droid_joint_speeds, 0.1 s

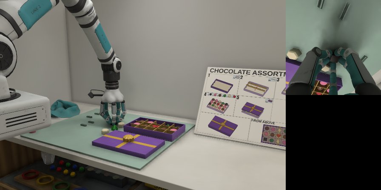R joints -15 47 94 0 39 35, 611 148 29, 0 0 -100, 94 -34 0, 25, tips 0 -19 146, 18 -6 147, 13 18 146, -12 16 146, -16 -6 146. Torso joints 734. Base. Camera -185 -714 401, 74 64 -21, 65 -76 -1

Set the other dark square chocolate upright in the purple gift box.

[0.00, 0.00, 0.00, 0.00, 0.00, 0.00, 0.94, 0.000, 0.000, 0.000, 0.000, 0.000, 0.000, 0.000, 0.000, 0.000, 0.000, 0.000, 0.000, 0.000, 0.000, 0.000, 0.000, 0.000, 0.000, 0.00]
